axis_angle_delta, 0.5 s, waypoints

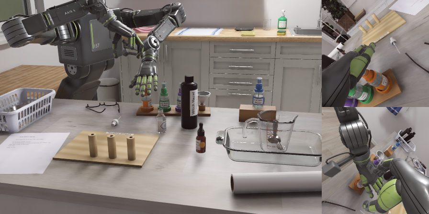R 401 -189 233, 0 0 -100, 82 58 0, 70, tips 15 4 124, 24 90 125, 6 89 125, -10 40 66, -21 39 59. L 458 -167 70, 8 -12 -99, -48 86 -15, 29, tips 56 -104 74, 27 -143 97, 5 -153 102, -17 -145 97, -40 -122 85. Base. Camera 1344 -1301 512, -55 77 -32, 82 57 -3

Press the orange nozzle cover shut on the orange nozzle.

right position: 0.0 0.1 0.0; rotation: -0.10 0.99 -0.06 0.2; thumb: 0.0 0.0 0.0; index: 0.0 0.1 0.0; middle: 0.0 0.0 0.0; ring: 0.0 0.0 0.0; little: 0.0 0.0 0.0
left position: 0.0 0.0 -1.0; rotation: -0.10 0.99 0.00 0.2; gripper: 2.9; thumb: 0.1 0.0 0.0; middle: 0.0 0.0 0.0; ring: 0.0 0.0 0.1
base: 0.0 0.0 0.0
